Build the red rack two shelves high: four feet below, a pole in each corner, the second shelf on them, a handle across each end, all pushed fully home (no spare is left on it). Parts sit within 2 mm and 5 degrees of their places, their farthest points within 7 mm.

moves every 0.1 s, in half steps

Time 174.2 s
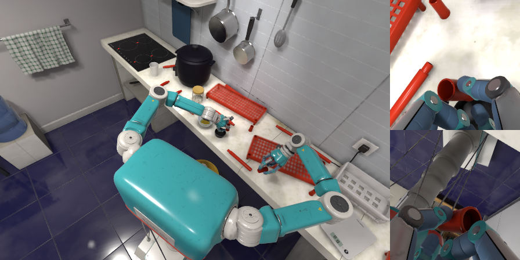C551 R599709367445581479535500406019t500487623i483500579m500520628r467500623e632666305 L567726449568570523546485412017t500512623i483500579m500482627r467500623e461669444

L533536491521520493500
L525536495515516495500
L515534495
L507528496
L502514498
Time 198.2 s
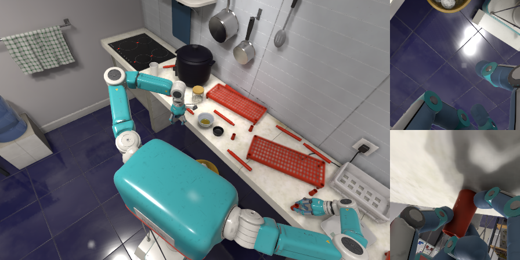C551 R646741332439574530451494413017t500488623i533500623m500519627r517500579e631672270 L490701435501600501565500424057t500535623i483500579m500465623r467500623e417641437

R500500498
hold
hold
R498498500
hold
Rt500495499m500505500
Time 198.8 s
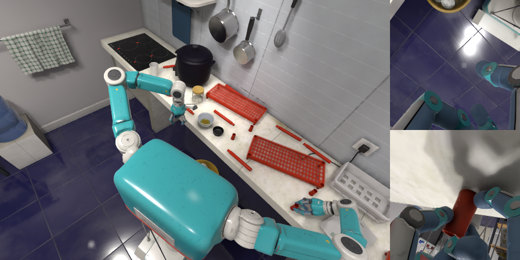C551 R646742332438573530451494413017t500488623i533500623m500519627r517500579e631673270 L490701435501600501565500424057t500535623i483500579m500465623r467500623e417641437

Rm500504500
Rt500495499
Rt500494499m500504500
Rt500493500m500504500
Rt500491501
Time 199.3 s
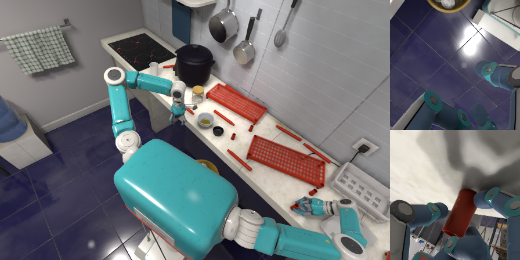C551 R646742332438573530451494413031t500480621i533500623m500524627r517500579e631673270 L490701435501600501565500424057t500535623i483500579m500465623r467500623e417641437

Rt500490502m500504500
Rt500489501m500504499
Rt500491501m500504499
Rm500504499
Rm500504499
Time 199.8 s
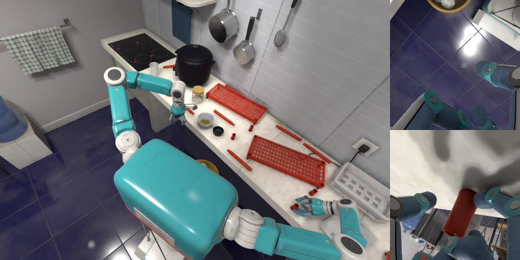C551 R646742332438573530451494413048t500467623i533500623m500529626r517500579e631673270 L490701435501600501565500424057t500535623i483500579m500465623r467500623e417641437

Rm500504499
Rm500504499
R500496498m500504499
R502488498m500504499
R502476498m500502499
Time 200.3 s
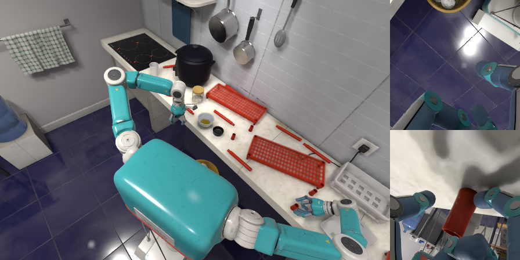C551 R646741332438573530451494413055t500466623i533500623m500535625r517500579e631673270 L490701435501600501565500424057t500535623i483500579m500465623r467500623e417641437

R498460500498500498500m500500499
R493448506495502495500
R481444514492504491500
R463446526489506486500
R445452540485508479500
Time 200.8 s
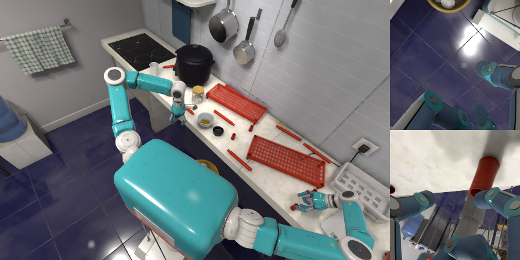C551 R642729335444579527448492415055t500466623i533500623m500535624r517500579e629664266 L490701435501600501565500424057t500535623i483500579m500465623r467500623e417641437

R431458550482510475500
R423460553480512474500
R422462556480512472500
R420464558482512471500
R420466558482514471500
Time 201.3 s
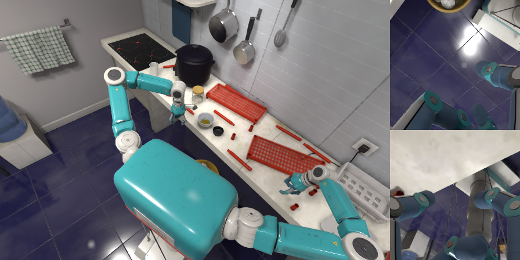C551 R622719350469594515437492423055t500466623i533500623m500535624r517500579e630657270 L490701435501600501565500424057t500535623i483500579m500465623r467500623e417641437

R422466556482516471500e512488577
R423464553484516473500
R429466550486514474500
R436472544489512476500
R454480532490508484500
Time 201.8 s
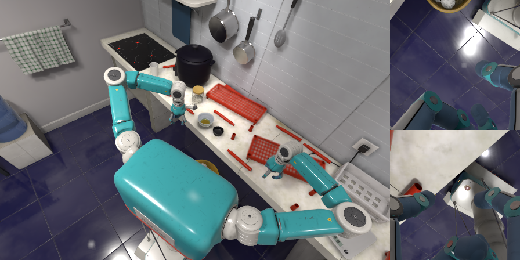C551 R603710364496600503426499432055t500466623i533500623m500535624r517500579e632655294 L490701435501600501565500424057t500535623i483500579m500465623r467500623e417641437

R471486518494506489500
R487492507
hold
hold
hold
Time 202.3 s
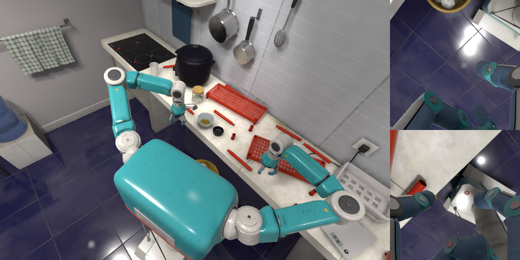C551 R599709367501600500425501434055t500466623i533500623m500535624r517500579e631654301 L490701435501600501565500424057t500535623i483500579m500465623r467500623e417641437

B499500497
B496500490
B493500477
B489500462
L499496496 B485499451
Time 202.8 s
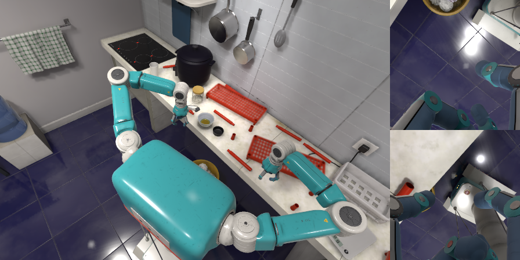C551 R599709357500600500421501439055t500466623i533500623m500535624r517500579e627654292 L494701432501600501561500420057t500535623i483500579m500465623r467500623e420641439

R499498496 B482498440
L502498500 B479497428
B477496417
R500498498 B475495408
B474494401
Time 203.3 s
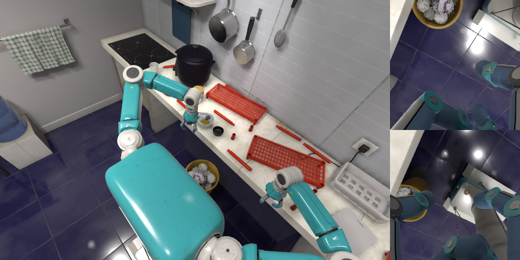C551 R595709326500600500410501457055t500466623i533500623m500535624r517500579e610654258 L509701422501600500542500409057t500535623i483500579m500465623r467500623e437641443

R500498498 L500498498 B473492397
B473490396
B475488398
R500496500 B477486403
B479484409
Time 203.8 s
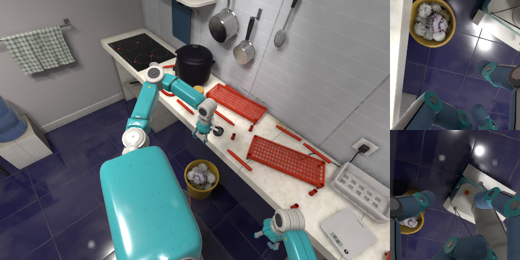C551 R584709292501600500402501480055t500466623i533500623m500535624r517500579e579654220 L523701406501600500519500402057t500535623i483500579m500465623r467500623e461641445

B483483416
B487481426
B490479436
B495478447
R500498502 B500477460
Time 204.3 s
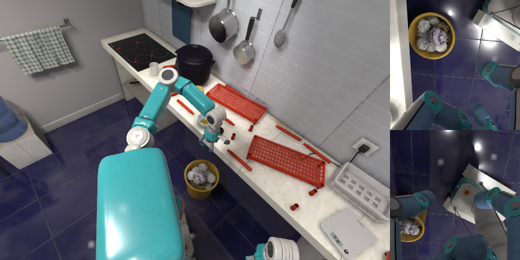C551 R572709269501600500400501499055t500466623i533500623m500535624r517500579e555654200 L534701392501600500500500400057t500535623i483500579m500465623r467500623e478641442

L502498500 B506476478
R503500503 B515476488
L498498502 B525475496
R505500503 B535475496
B544475488
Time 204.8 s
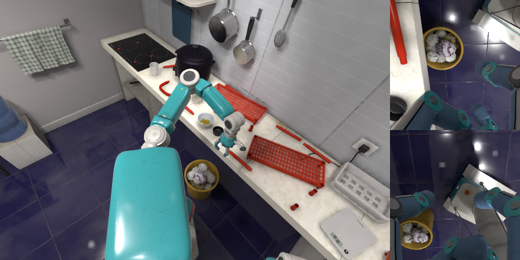C551 R579709260501600500401501511055t500466623i533500623m500535624r517500579e552654192 L555701387501600500489500401057t500535623i483500579m500465623r467500623e503641442

B552475481
B558475474
L502498498 B563475470
B567474467
R500498498 B570473466
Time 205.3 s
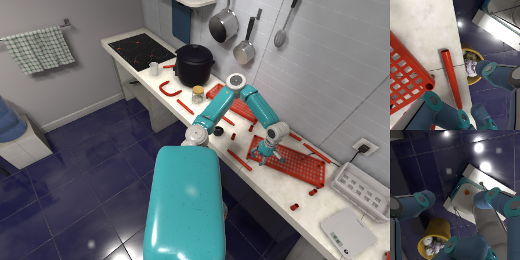C551 R602709244501600500404501528055t500466623i533500623m500535624r517500579e562654184 L601701374501600500471500404057t500535623i483500579m500465623r467500623e558641438

B570473466
B568472468
R498498500 B565472472
B560471477
B553470482
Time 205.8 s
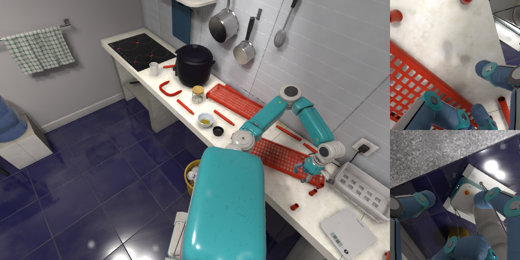C551 R622709226501600500411501545055t500466623i533500623m500535624r517500579e572654173 L643701354501600499455500411057t500535623i483500579m500465623r467500623e618641422

B544470488
B535469496
B525468504
R497496503 L495496503 B514467512
B505467521
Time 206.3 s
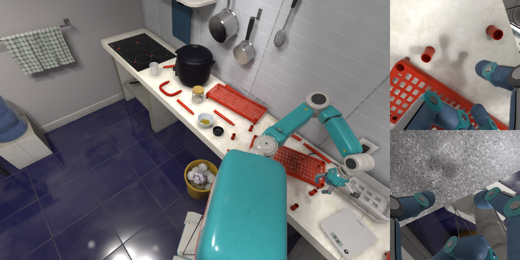C551 R632709216500600500415500552055t500466623i533500623m500535624r517500579e577654167 L664701341501600500447500415057t500535623i483500579m500465623r467500623e645641412

B501467529
B499468525
B500469526
R500498500 B500470533
B501471545
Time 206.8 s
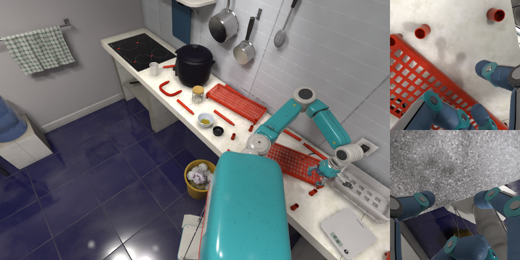C551 R642709225501600500409501541055t500466623i533500623m500535624r517500579e592654169 L659701353501600500458500409057t500535623i483500579m500465623r467500623e633641419

L497498505500498498500 B501473548
L500498500 B501474557
B502476566
B503478568
R502498502 B504480575
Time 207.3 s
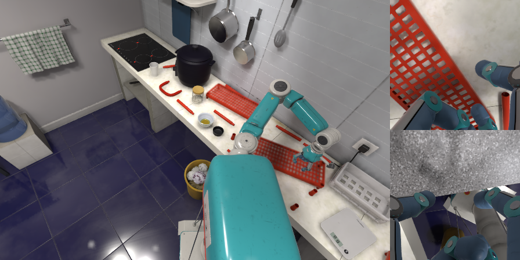C551 R657709243501600500402501521055t500466623i533500623m500535624r517500579e619654177 L646701372502600500479500402057t500535623i483500579m500465623r467500623e608641431

L500498502 B504482581
L498498502 B505485584
B506488583
B506490585
B506492586
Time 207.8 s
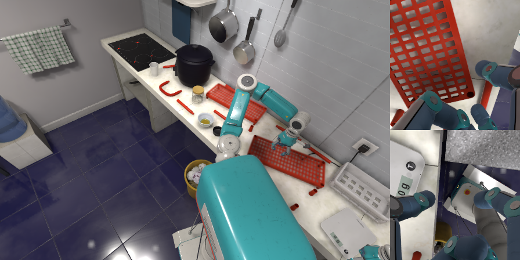C551 R671709270501600500400501494055t500466623i533500623m500535624r517500579e655654199 L626701392502600500506500400057t500535623i483500579m500465623r467500623e570641438

B507495582
B508498578
B508500577
B508502573
R498498500 B507504566
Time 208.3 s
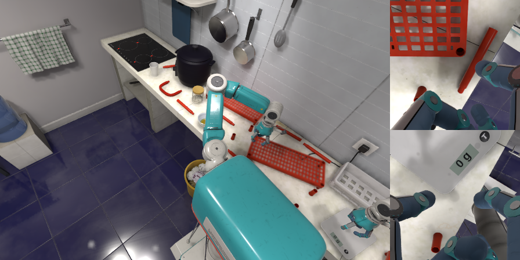C551 R678709306500600500407501464055t500466623i533500623m500535624r517500579e683654230 L598701407502600501536500407057t500535623i483500579m500465623r467500623e533641435

B506507557
L500498500 B505509549
B504511539
B503512531
B502514522
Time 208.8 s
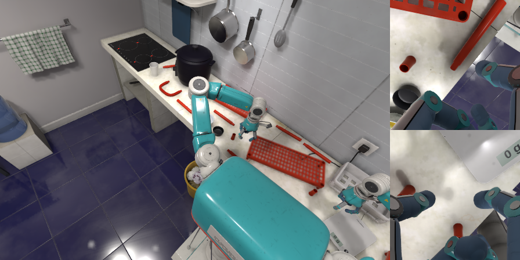C551 R679709326500600500414500449055t500466623i533500623m500535624r517500579e697654254 L583701412501600501551500414057t500535623i483500579m500465623r467500623e512641428

B501515516
R499496494 L501496496 B501516510
hold
hold
hold
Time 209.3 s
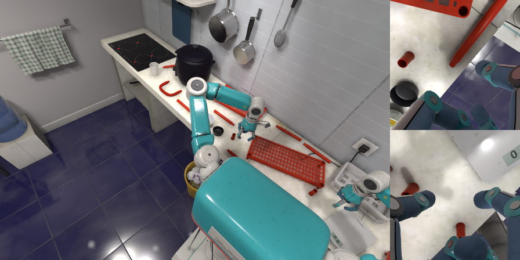C551 R679709327500600501415501447055t500466623i533500623m500535624r517500579e699654257 L581701412501600501553500415057t500535623i483500579m500465623r467500623e510641427

hold
Lt500503500i500500503m500497500r498500500 B500500500
Lt500514501i503500507m500491501r491500501
hold
Lt500513500i503500507m500491501r491500501
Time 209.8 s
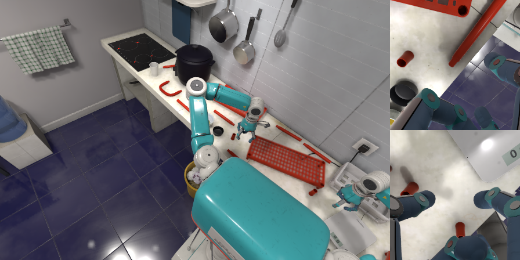C551 R678709327500600500415501447055t500466623i533500623m500535624r517500579e699654257 L581701412501600501553500415073t500545624i484500584m500459624r461500624e509641426

Lt500509500i503500507m500491500r491500500
Lt500507500i503500507m500491500r491500500
Lt500505501i504500507m500491500r491500500
Lt500505500i504500506m500491499r491500499
Lt500505500i504500506m500491499r491500499
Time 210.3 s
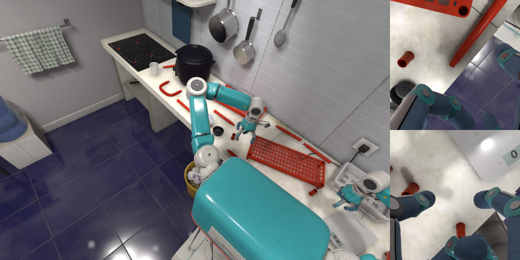C551 R679709327500600500415501447055t500466623i533500623m500535624r517500579e699654257 L581701412501600501553500415096t500556625i489500594m500447624r449500624e510641426

Lt500505500i505500506m500493499r491500499
Lt500504500i505500506m500495500r491500499
Lt500504500i505500506m500496500r491500498
Lt500504500i505500506m500497500r491500498
Rt500491500i495500500m500507500r499500505 Lt500504500i506500506m500497500r491500498
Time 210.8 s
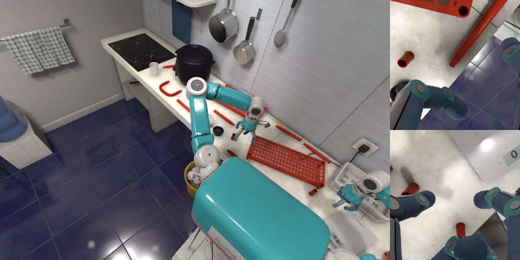C551 R679709327500600500415501447055t500466623i533500623m500535624r517500579e699654257 L581701412501600501553500415112t500564624i495500602m500439623r436500622e510641426

Rt500486501m500509501r497500507 Lt500505500i506500506m500497500r491500498
Rt500486500m500509501 Lt500505499i506500505m500497500r491500497
Rt500488500m500509501r497500507 Lt500506499i506500505m500497500r491500497
Rt500491500m500509500r497500507 Lt500506498i507500505m500497500r491500496
Rm500509500r497500507 Lt500506498i507500505m500497500r491500496
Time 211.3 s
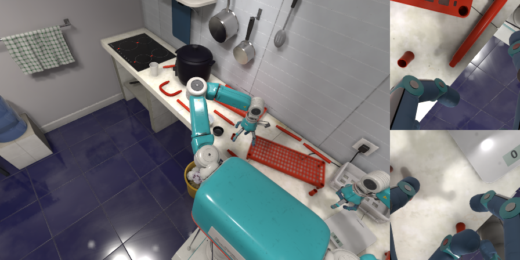C551 R679709327500600500415501447088t500446624i528500623m500548625r514500589e699654257 L581701412501600501553500415126t500573623i505500611m500433623r422500618e510641426

Rt500495500m500509499r496500506 Lt500506498i507500505m500496500r492500496
Rt500495500m500509499r496500506 Li507500504m500496499r493500496
Rm500509499r496500506 Lt500504498i507500504m500496499r494500497
Rt500496500m500507499r495500506 Lt500504498i508500504m500496499
Rt500496500m500506499r495500506 Li508500503r497500498
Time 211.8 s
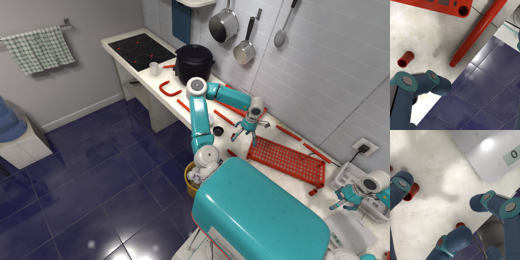C551 R679709327500600500415501447106t500440624i528500623m500560624r508500598e699654257 L581701412501600501553500415126t500580620i515500617m500427622r413500613e510641426

Rt500496500m500505500r495500506 Lt500501499i508500503m500497499r497500498
Rt500496500r495500506 Lt500499500i508500503m500497499r497500498
Rt500499499i496500500m500499501r504500499 Li508500503m500497499r497500499
Rt500496500i496500501m500504500r496500505 Lt500498501i508500503m500497499r497500499
Ri492500497r494500505 Li508500502m500497499r497500499
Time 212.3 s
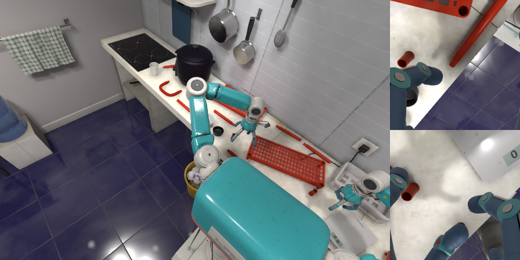C551 R679709327500600500415501447117t500435624i526500624m500565624r504500604e699654257 L581701412501600501553500415126t500579620i526500622m500423621r409500612e510641426

Rt500497500i492500497m500505499r494500506 Li509500502r497500498
Rt500496499i492500497m500505499r494500505 Li509500501r496500497
Rt500495499i492500497r494500505 Li509500501r496500497
Ri492500496m500504499r493500505 Li509500501
Rt500496499i492500496m500504499r493500505 Li509500501r497500498
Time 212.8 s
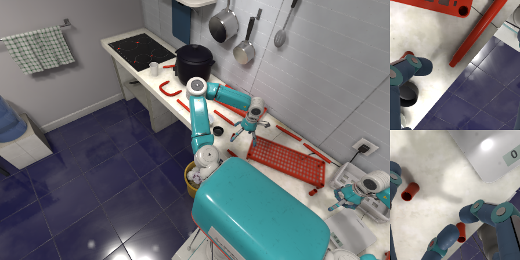C551 R679709327500600500415501447126t500428623i514500618m500571623r495500612e699654257 L581701412501600501553500415126t500578620i539500623m500422621r404500608e510641426

Rt500496499i492500496r493500505 Li509500501r497500498
Rt500496499i493500496m500503499r493500504 Li509500500
Rt500496499i493500496m500503499r493500504 Li509500500
Rt500495498i493500495m500503499r492500504 Li509500499
Rt500495497i493500495m500503499r492500503 Li509500499r499500499
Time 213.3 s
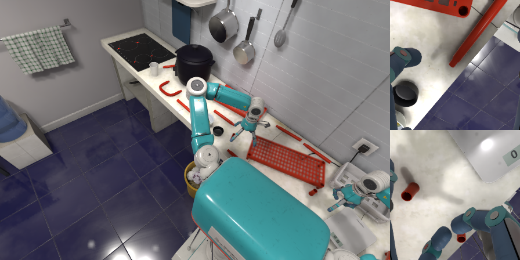C551 R679709327500600500415501447126t500422621i503500612m500576621r485500618e699654257 L581701412501600501553500415126t500578620i552500624m500422621r401500606e510641426

R500498500t500495498i493500495m500503499r492500503 Li509500499
R505500513500496500500i494500494r492500503 L502498500500492500500i509500499
R511504530500490500500t500499500i494500495r492500503 L506502501500484500500i509500498r499500499
R520512553500482500500t500502500i494500494r492500502 L509504504500478500500i509500498
R528516574500476500500i494500494r491500502 L511506506502470500500i509500498
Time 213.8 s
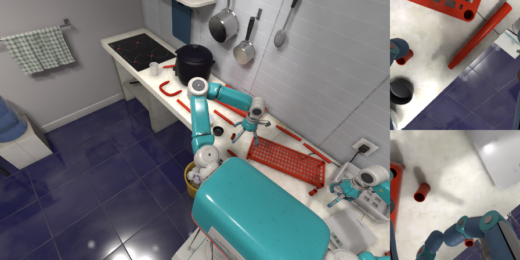C551 R681711334500600500419500441126t500418620i495500606m500578621r474500622e699656263 L583702413501600501561500421126t500578620i563500622m500422621r400500605e511641427

R535520587500472500500t500501500i495500494r491500502 L514508507502466500500i509500497r499500499
R536522592500470500500t500499500i495500494r491500502 L514508507500464498500i509500497
R537522596502468500500i495500494r491500501 L514508507500462498500i509500497
R537522596502468500500t500499500i495500494r491500501 L514508507500462500500i509500496r499500499
R536524592502470498500i496500494r491500501 L513508505502464500500i509500496
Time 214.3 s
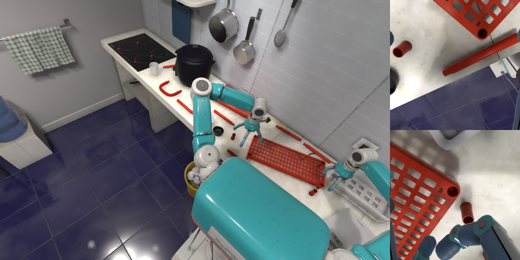C551 R693718362500600500442500419126t500418619i487500596m500578621r460500624e695663287 L587705415501600502587499450126t500578620i577500617m500422621r399500604e515642428

R535526587502472498500i496500493r491500500 L515508505502464500500i508500496
R528530572502476500500i496500493r491500500 L513508505500464500500e516496501
R520532553502482500500t500501500i496500493r491500500 L513508505500464500500i504500498
R513530530502490498500i497500494r491500500 L513508505500462498500i503500499
R505522513502496498500i498500495r491500499 L513510505500462498500i503500499
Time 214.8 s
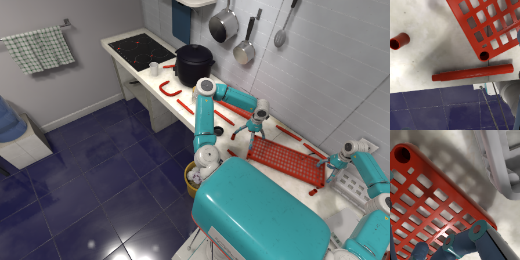C551 R699727377500600500456500410126t500419620i482500587m500578621r448500625e685669305 L592709417502600502599498483126t500578621i585500614m500422621r399500604e519642428

R501510504t500499500i499500496r491500499 L513508505500464500500i503500499
R500500500500500500500i500500497r491500499 L513508505502464500500i503500499
Ri500500497r491500498 L513510505502464500500i503500499
Rt500501500i500500497r491500498 L513510505500464500500i503500499
Rr491500497 L513508503500464498500i503500498
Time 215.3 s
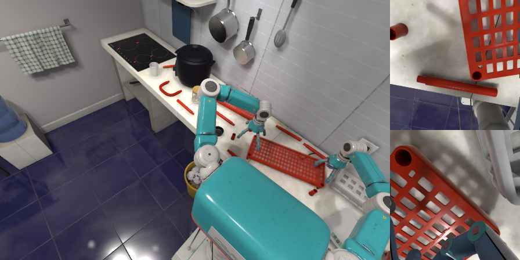C551 R699728378500600500456500410126t500419620i482500582m500578621r435500623e685670306 L596712419501600502598498518126t500578621i590500612m500422621r399500604e524643428

Ri501500497r491500497 L513508503500464498500i504500498
Rr491500497 L513510503500464500500i504500498
Rt500499500r491500497 L513512505500462500500i503500498e518500498
Rr491500496 L513510505500462500500i504500497e516500499
Rr491500496 L513508503500464500500i504500497e516500499
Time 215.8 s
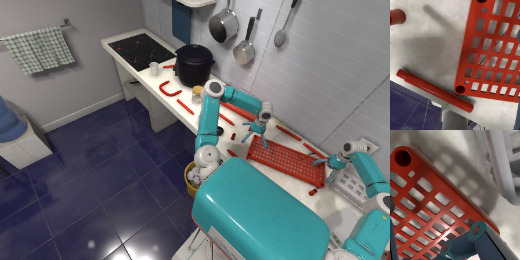C551 R699728378500600500456500410126t500418619i483500579m500578621r423500619e685670306 L599715420501600502587498548126t500578621i594500609m500422621r399500604e528644428

Rt500501500r491500496 L513508505500464498500
Rr492500495 L513510505500464498500i502500498
Rt500501500r493500496 L513512503500464500500
Rr494500496 L511512504500464500500
Rr496500498 L511512504500464500500
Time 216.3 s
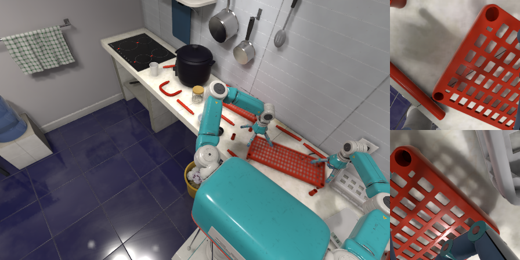C551 R699727378500600500456500410126t500419620i483500579m500578621r412500613e685670306 L603719422501600501565498576126t500578621i597500607m500422621r399500604e533645428

Rr497500498 L511514504498464500500
Rr497500499 L509520502498468500500
Rr497500498 L507526503500474500500
Rr497500498 L504526501
Rr497500498 L502522500
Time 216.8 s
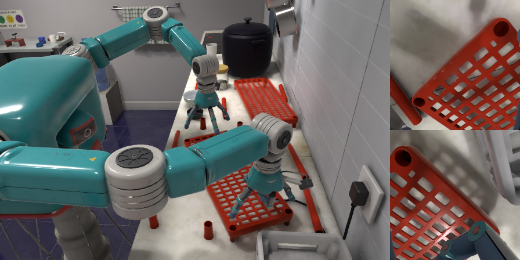C531 R533634375501600500404500471126t500419620i483500579m500578621r407500610e471577337 L503633474501600500596499528126t500578621i597500607m500422621r399500604e460555529

L498512499
Rr498500498 L498502499
Rr497500498
hold
R497498501
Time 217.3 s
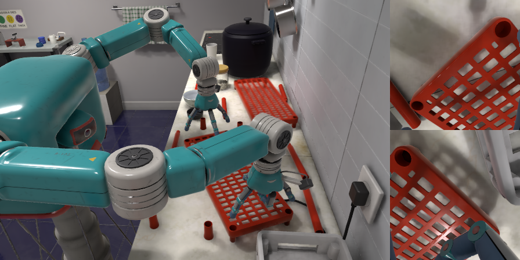C531 R533634375501600500404500471126t500419620i483500579m500578621r403500607e471577337 L503634474501600500596499528126t500578621i597500607m500422621r399500604e461556529

R497506501t500501500r499500499 L497504501500498500500
R497514501 L497514501
R497526501500498500500 L497526498
R496532500 L497534498
R496528500 L496530500
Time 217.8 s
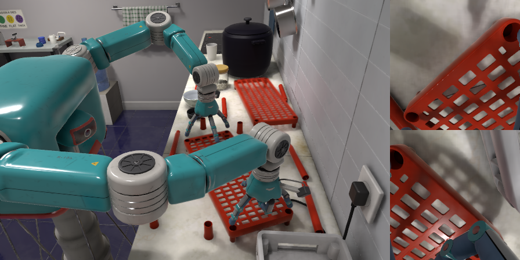C531 R533641376500600500405500470126t500421620i483500579m500578621r402500607e471580338 L503641474501600500596499529126t500578621i597500607m500422621r399500604e462559529

R497518501 L496518500
R497508501 L497508501
hold
hold
L498496499
hold
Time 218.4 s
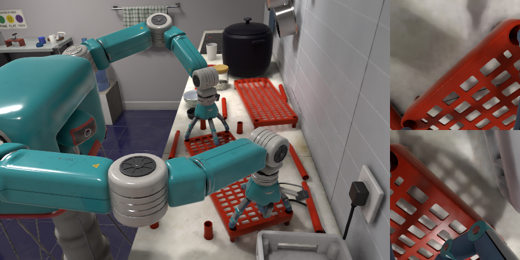C531 R533643376500600500405500470126t500421620i483500579m500578621r402500607e471582338 L503643474501600500596499529126t500578621i597500607m500422621r399500604e463561528

R500496500501500498500 L496496500498500499500
R503496499 L496498500
hold
hold
hold
R497500501t500502501 L497500501r502500502
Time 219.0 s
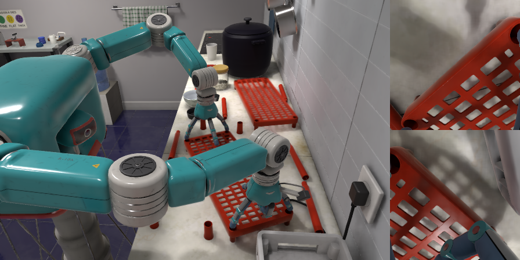C531 R533643376501600500405501470126t500421620i483500579m500578621r402500607e471582338 L503643474501600499596499529126t500578621i597500607m500422621r399500604e462561529

R497502501 L497502501
R497508501 L500508500r502500502
R497512501 L500512500501500498500r501500501
R497514501 L499514502
R497514501500502500500 L497514501500502500500
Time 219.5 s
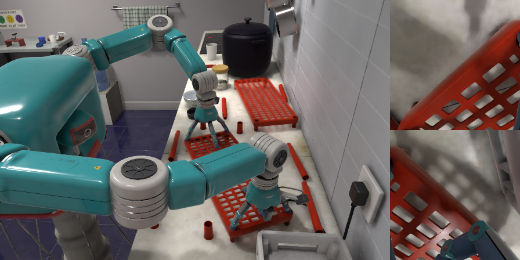C531 R533646376501600500404501470126t500422621i483500579m500578621r402500607e471583338 L503646474502600499596498529126t500578621i597500607m500422621r401500606e463563528

R497510501 L499510502
R498506499t500498499 L500504500
Rt500501501 L498500499m500501500
Rt500503503m500499501 Lm500502501
Rt500506504 Lm500503501
